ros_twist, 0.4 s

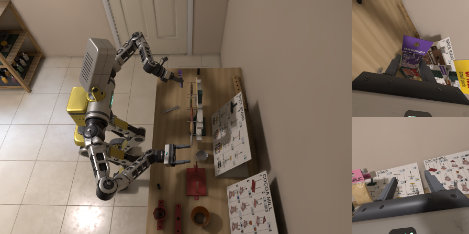R 531 -308 234, 96 -4 26, -4 -100 0, 72. L 493 178 241, 81 -3 -58, 40 -69 60, 49. Base. Camera 509 -838 1402, -3 54 -84, 100 0 -4

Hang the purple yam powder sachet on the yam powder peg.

right_twist: {linear: {x: 0.000, y: 0.000, z: 0.000}, angular: {x: 0.00, y: 0.00, z: 0.00}}
right_gripper: {position: 0.072}
left_twist: {linear: {x: 0.003, y: -0.096, z: -0.021}, angular: {x: 0.60, y: -0.12, z: -0.40}}
left_gripper: {position: 0.048}
cmd_vel: {linear: {x: 0.000, y: 0.000}, angular: {z: 0.000}}
